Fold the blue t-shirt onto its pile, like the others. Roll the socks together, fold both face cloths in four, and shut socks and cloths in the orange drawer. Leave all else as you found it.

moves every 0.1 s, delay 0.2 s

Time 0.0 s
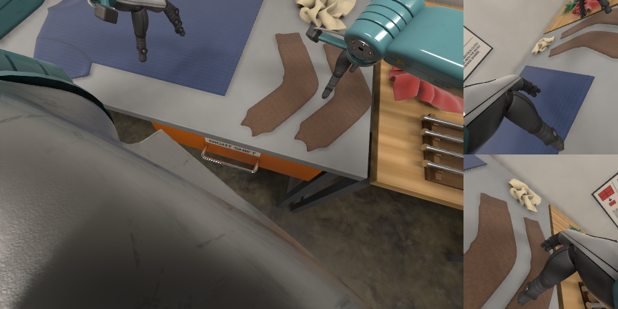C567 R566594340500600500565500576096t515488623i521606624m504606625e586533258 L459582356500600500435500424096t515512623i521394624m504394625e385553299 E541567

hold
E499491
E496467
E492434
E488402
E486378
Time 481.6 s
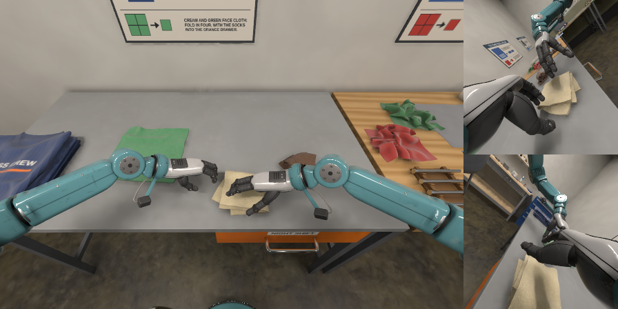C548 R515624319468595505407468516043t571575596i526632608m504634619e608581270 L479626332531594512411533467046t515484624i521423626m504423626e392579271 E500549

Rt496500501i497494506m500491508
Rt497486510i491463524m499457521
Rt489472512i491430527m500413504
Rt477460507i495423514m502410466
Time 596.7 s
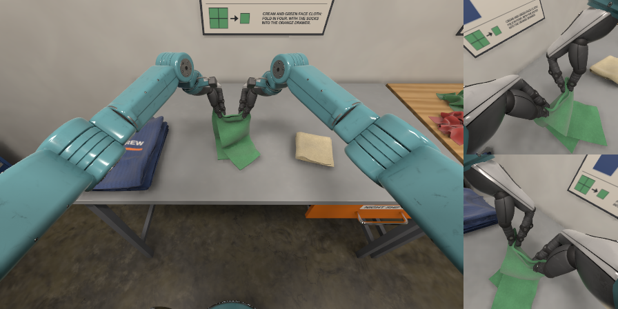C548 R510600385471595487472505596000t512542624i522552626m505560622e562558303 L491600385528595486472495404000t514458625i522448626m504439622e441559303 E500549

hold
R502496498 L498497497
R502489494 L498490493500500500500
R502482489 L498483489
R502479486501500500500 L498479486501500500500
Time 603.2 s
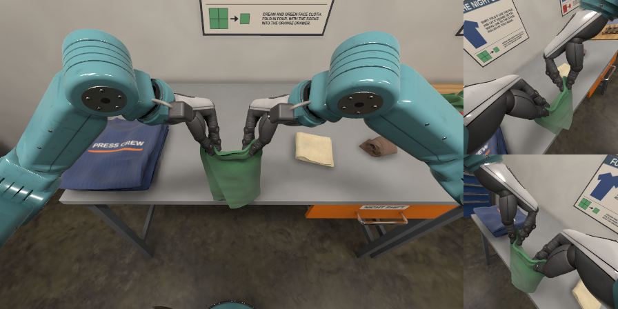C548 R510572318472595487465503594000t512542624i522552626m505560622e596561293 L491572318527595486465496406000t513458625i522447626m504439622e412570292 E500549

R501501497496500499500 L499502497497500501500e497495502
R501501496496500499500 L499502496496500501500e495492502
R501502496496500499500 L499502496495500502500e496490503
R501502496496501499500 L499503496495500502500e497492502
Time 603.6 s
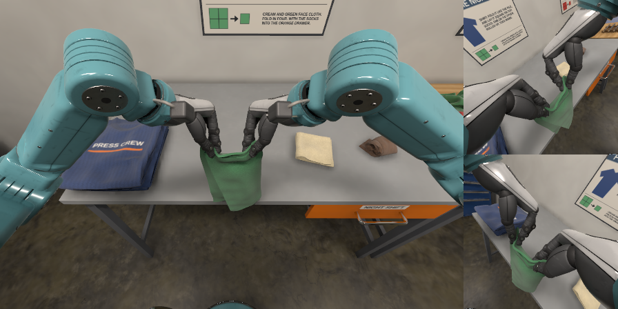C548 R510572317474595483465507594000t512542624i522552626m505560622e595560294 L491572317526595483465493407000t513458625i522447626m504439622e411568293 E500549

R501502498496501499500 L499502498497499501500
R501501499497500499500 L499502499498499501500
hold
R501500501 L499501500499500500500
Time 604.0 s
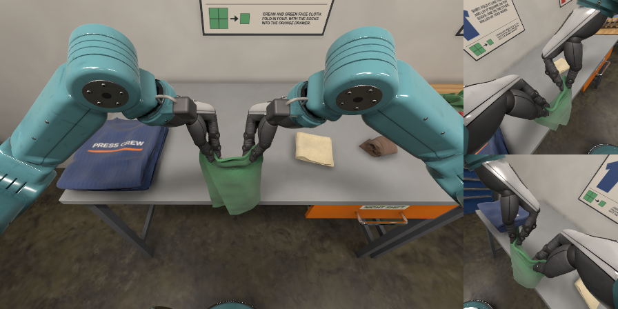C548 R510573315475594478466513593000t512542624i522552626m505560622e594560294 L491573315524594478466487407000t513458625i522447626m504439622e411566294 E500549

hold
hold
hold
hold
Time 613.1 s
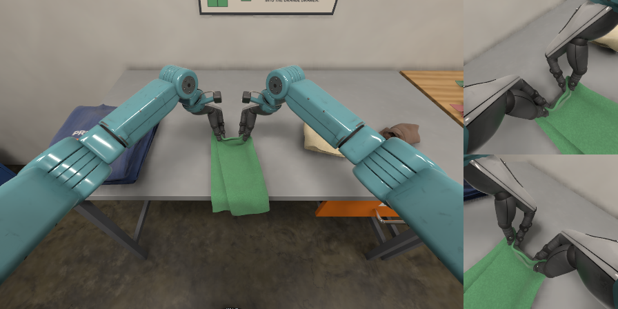C548 R510608366476591467477528593000t512542624i522552626m505560622e567565299 L491609366524591467477473407000t513457625i522448626m504439622e434565299 E500549

R502507513 L498508512
R502507512 L499508512
R502506509 L498506510
R502505507 L498505507
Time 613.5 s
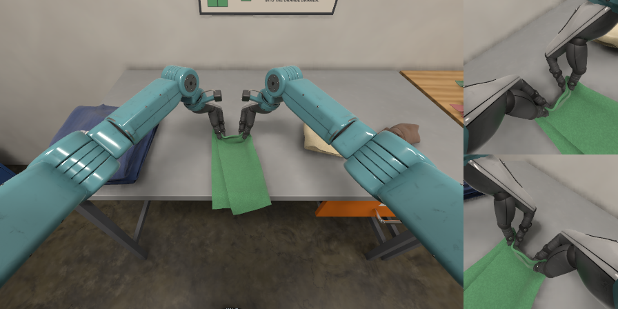C548 R510610370476591467476528593000t512542624i522552626m505560622e562563300 L491610370524591467476473407000t513457625i522448626m504439622e438563300 E500549

hold
L498504502
hold
hold
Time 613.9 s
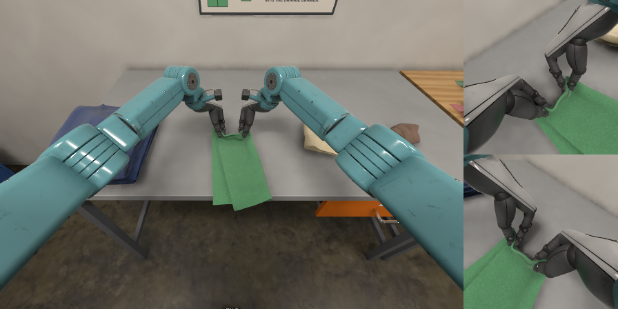C548 R510611373476591467477528593000t512542624i522551626m505560622e558560301 L491611373524591467476473407000t513457625i522448626m504439622e442560300 E500549

R503505502504500500500t508537479i495471484 L498504502504499500500i495530483
R503506502508500501500t506523489i497483492m500502500 L498506502507499499500t505475488i497518492m501499500
R502507502509501502500t504494499i499509500m500513502 L498507503509500498500t503506498i499490500m500488502
R502506503509501502500t503472501i499527500m500520503 L498507503509500498500t503524500i500472500m500481503
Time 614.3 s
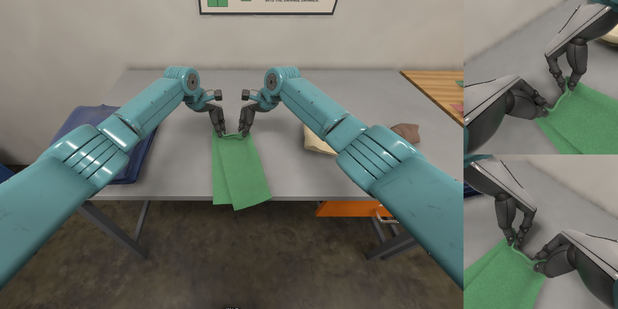C548 R510612373475592470476524594000t512542624i522552626m505561622e561563300 L491612373525592471477476406000t513457625i522447626m504439623e440563299 E500549

R501506504509501502500t503468501i499529499m500518503 L499507503509500498500t503532500i499472499m500482502e484512494
R499506503509500503500t501474500i499523498m500510501e514511494 L501505503510500497500t500528500i499479498m500490501
R500505503509500503500t500490500i499509499 L500504503510500497500t500513500i499493499
R500504503510500502500t500498500i500502500 L501504503509500497500t500504500
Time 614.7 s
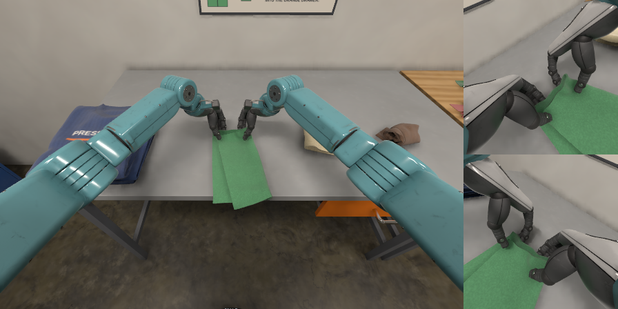C548 R510613375472595483476510597048t515516625i522578626m504581626e567569297 L490614375527595483476489404046t516481625i521421626m504420625e433568297 E500549

R499504503510500502500t500501500 L501504503509500498500
R499503503508500502500i500499500 L501503503509500498500t500499500i500501500
R500502503505500502500 L500502503
R500501503 L500501503
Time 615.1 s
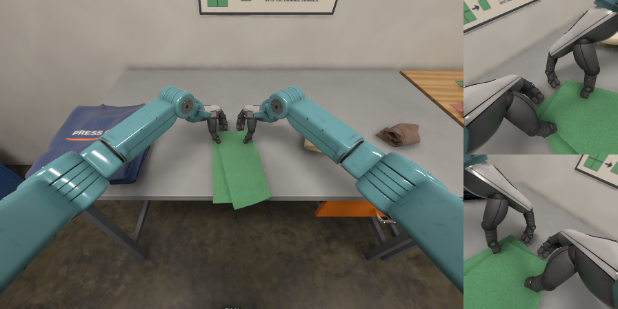C548 R510615377469595496476496597057t515511624i521583625m504582625e571573295 L491615377531595496476504403056t515489625i521418626m504418626e429573294 E500549

R500502503 L501501504t499498500
R499501504t499502500 L501501504
R498501504 L501501504
R499501504 L501501504t499498500
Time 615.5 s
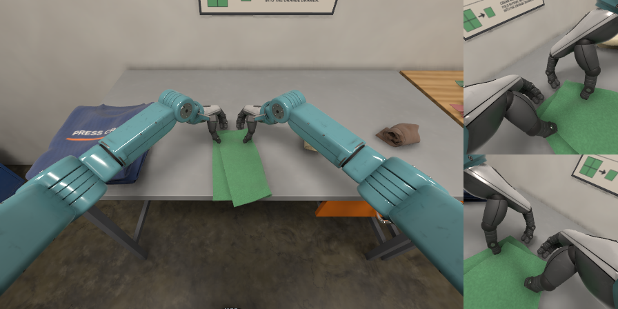C548 R510615378468595499476493597057t516510624i521582625m504582625e571573295 L491615378531595498476506403056t516489625i521418626m504418626e430572295 E500549

R499501503t499503500 L501501504
R499501504 L501501503t499498500
R499501504 L501501503
R499500504 L501501504t499497500
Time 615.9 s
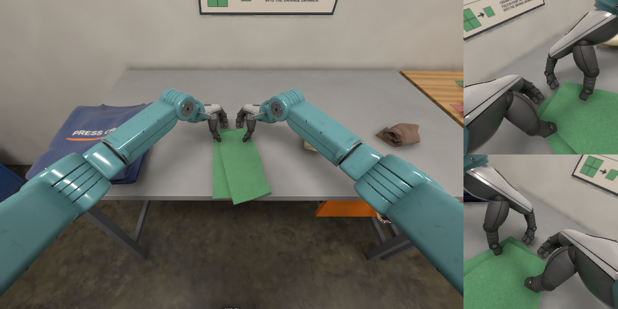C548 R509615380468595499476493597056t515511624i521582625m504582625e569572296 L491615380531595498476506403056t516489625i521418626m504418626e432572295 E500549

hold
R500501502 L500500502
Lt499498499
L500501501
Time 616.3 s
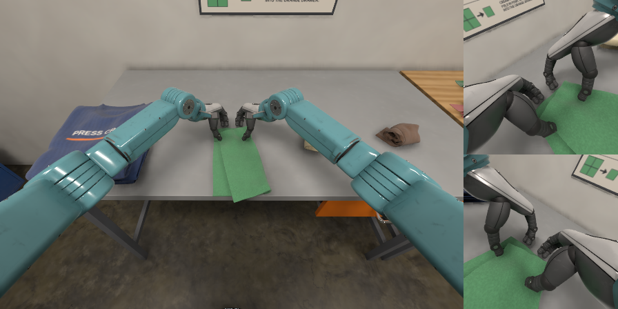C548 R509615381468595499476493597055t515512624i521582625m504582625e568571296 L492615381531595498476506403055t515488625i521418626m504418626e433571296 E500549

Rt500502500
Lt499500500
L500500500t500496501i500503500m500503500
R500502500 L500495500t500495501i500505500m500505500
L500489500i500505500m500505500
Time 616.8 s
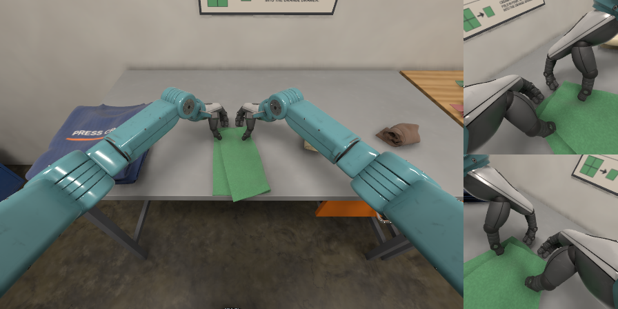C548 R509615381468595499476493597055t515512624i521582625m504582625e568571296 L492615381531595498476506403053t515487624i521419626m504419626e433571296 E500549

R500502501 L500483501501500499500t500496500i500505500m500505500
L500482499t500496500i500505500m500505500
R499502500t499501500 L500484492504501499500t501491498i500506499m500503499
L499487484507501499500t500499500i500502500m500502500
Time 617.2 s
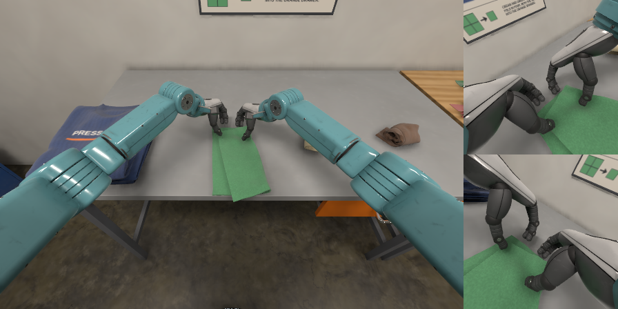C548 R509615381468595499476493597055t516512624i521582625m504582625e568571296 L492609381532595499476507403041t515481625i521426626m504425626e431570296 E500549

L498490472509502499500t500494499i500505499m500503499
L498491462509502499500t500502500i500499500m500501500
L498493454508502498500t500502500
L498494451508502498500e467517473
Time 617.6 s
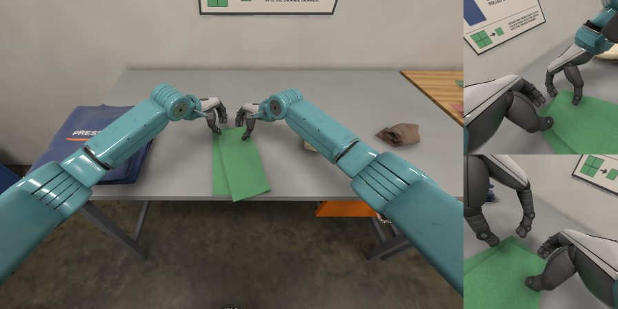C548 R509615381468595499476493597055t515512624i521582625m504582625e568571296 L491604372533594509474518405032t515476624i521430625m504428625e423574292 E500549

L498496451508503498500
Rt499500500 L499498452508503499500
L500501455508502499500
L503503457508501499500
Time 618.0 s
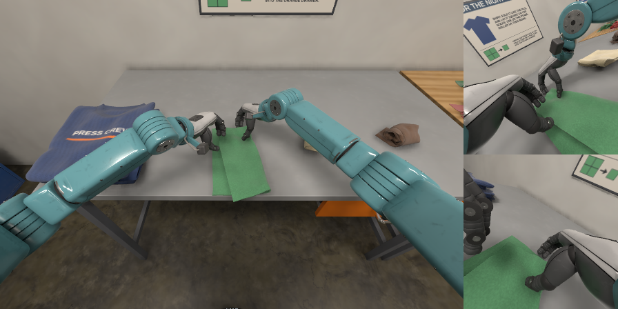C548 R509615381468595499476493597055t515512624i521582625m504582625e568571296 L490602350536591521472532410036t515479624i521428625m504428625e407584278 E500549

Rt500500501 L506506455507500499500
L510508453507500499500
L513510454507500500500e501521470
L514512456507501500500e504520470
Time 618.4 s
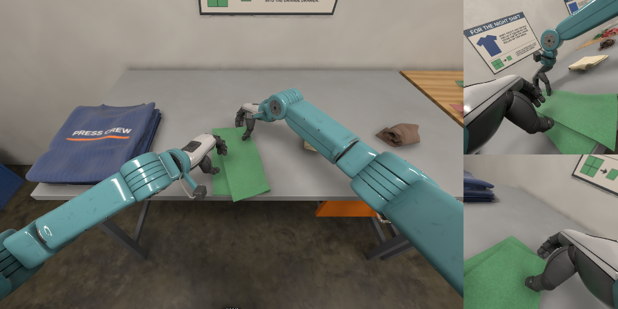C548 R509615381468595499476493597055t515512625i521582625m504582625e568571296 L492603333537588530472542414036t515479624i521428625m504428625e404590268 E500549

Rt500499499 L514513461507501499500e506520469
L514514468507500499500e508518470
L513514479507500499500e509514474
L511515489508500499500e508511477
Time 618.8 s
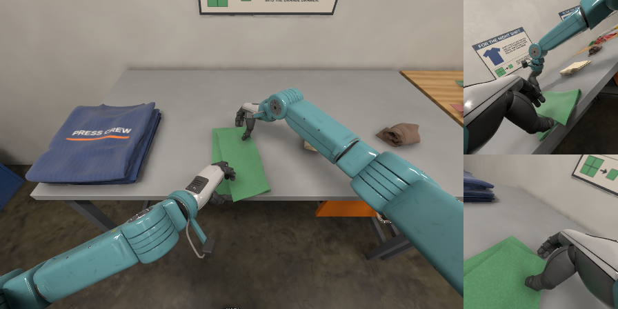C548 R509615381468595499476493597055t515512625i521582625m504582625e568571296 L498607316538584539472551419036t515479624i521428625m504428625e405599255 E500549

Rt500499500 L509517497509500497500
L508518501510500496500
L506517503511500496500
R500502500 L504514504511500496500
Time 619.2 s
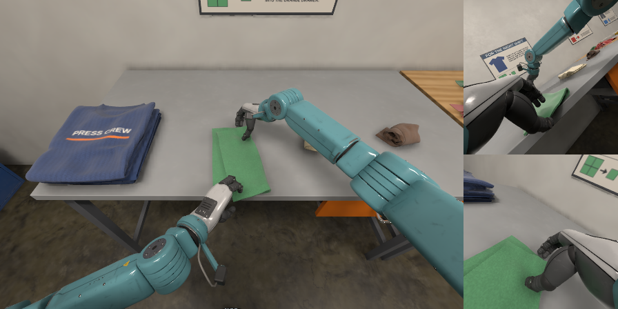C548 R509615381468595499476493597055t515512624i521582625m504582625e568571296 L503615312541576551474563427036t515479624i521428625m504428625e410605242 E500549

L502510504509500497500
L501508503508500497500
L500505503506500498500
L500503502504500499500
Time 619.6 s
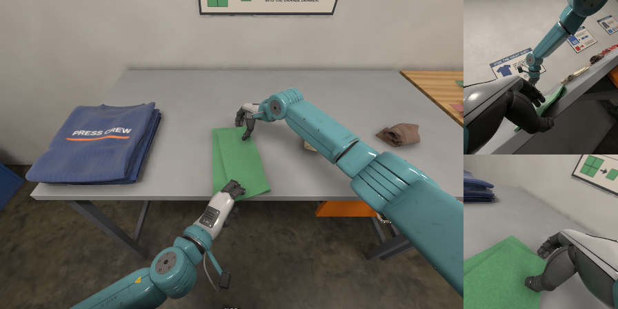C548 R509615381468595499476493597055t515512624i521582625m504582625e568571296 L504619314545566561478574437036t515479624i521428625m504428625e414608233 E500549

Rt500499501
hold
hold
L500500501501500499500t500496500i500504500m500504500
